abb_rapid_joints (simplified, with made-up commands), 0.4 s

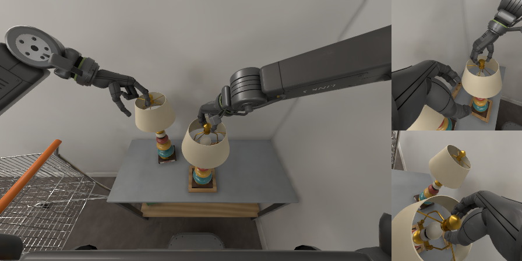R joints 136 32 -127 126 -97 39 -120, 444 -42 483, -1 -2 -100, 81 59 -2, 31, tips 13 18 105, 21 61 106, 5 61 106, -8 34 54, -18 33 49. L joints 87 66 -63 113 118 -71 17, 430 166 575, -32 -36 -88, -75 67 -1, 47, tips 12 -9 105, 20 -69 105, 5 -69 105, -8 -34 55, -18 -32 50. Torso joints 878. Base. Head 0 48. Camera 133 0 807, 67 0 -74, 0 -100 0
T_ROB_R: MoveAbsJ [135.8,32.3,-127.4,125.6,-97.1,38.9,-119.6], v10, fine, tool0;
T_ROB_R: g_MoveTo 30.8;
T_ROB_R: Set_thumb [12.7,17.6,104.6];
T_ROB_R: Set_index [20.5,61.1,105.9];
T_ROB_R: Set_middle [5.3,60.8,105.7];
T_ROB_R: Set_ring [-8.3,33.7,54.4];
T_ROB_R: Set_little [-18.1,33.1,49.5];
T_ROB_L: MoveAbsJ [87.5,66.2,-62.8,112.7,118.4,-71.4,16.9], v10, fine, tool0;
T_ROB_L: g_MoveTo 47.2;
T_ROB_L: Set_thumb [12.4,-9.1,104.7];
T_ROB_L: Set_index [20.0,-69.0,105.4];
T_ROB_L: Set_middle [5.5,-68.7,105.5];
T_ROB_L: Set_ring [-8.0,-34.2,54.9];
T_ROB_L: Set_little [-18.1,-32.5,49.7];
Set_torso [878.4];
Set_base [0.0,0.0,0.0];
Set_head [0.1,47.9];

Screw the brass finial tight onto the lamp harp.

T_ROB_R: MoveAbsJ [132.9,36.1,-126.1,123.0,-87.3,34.1,-143.2], v40, fine, tool0;
T_ROB_R: g_MoveTo 31.2;
T_ROB_R: Set_thumb [13.1,17.7,104.6];
T_ROB_R: Set_middle [5.2,60.0,105.7];
T_ROB_R: Set_ring [-8.5,33.7,55.3];
T_ROB_R: Set_little [-17.9,33.0,48.7];
T_ROB_L: g_MoveTo 47.3;
T_ROB_L: Set_index [20.0,-68.4,105.4];
T_ROB_L: Set_middle [5.5,-68.5,105.4];
T_ROB_L: Set_ring [-8.0,-34.3,55.0];
T_ROB_L: Set_little [-17.6,-32.5,49.6];
Set_base [0.0,-0.1,0.0];
